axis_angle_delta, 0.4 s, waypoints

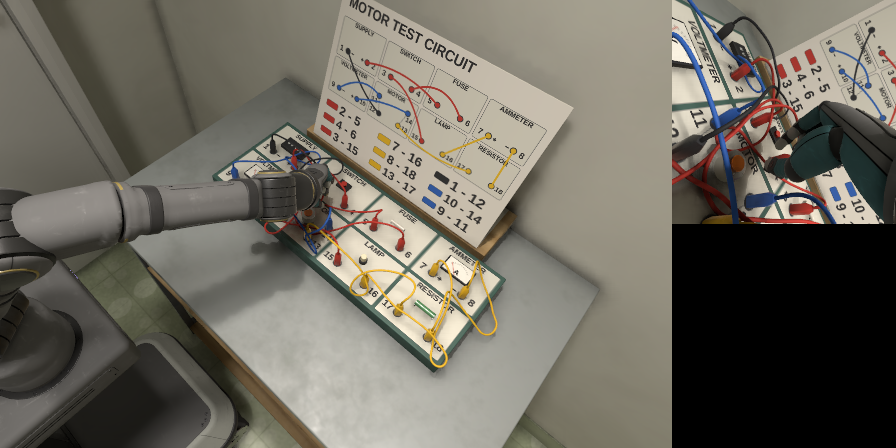R 580 -172 80, 23 -13 -96, 91 37 17, 7, tips 12 25 105, 13 53 105, 5 37 63. Base. Camera 219 -493 744, 42 33 -84, 67 -74 4

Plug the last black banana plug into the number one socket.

position: 0.9 -0.3 -2.9; rotation: -0.75 -0.66 -0.08 0.1; gripper: 0.7; thumb: 0.0 0.0 0.0; index: 0.0 0.1 0.0; middle: 0.0 0.0 0.0
base: 0.0 0.0 0.0
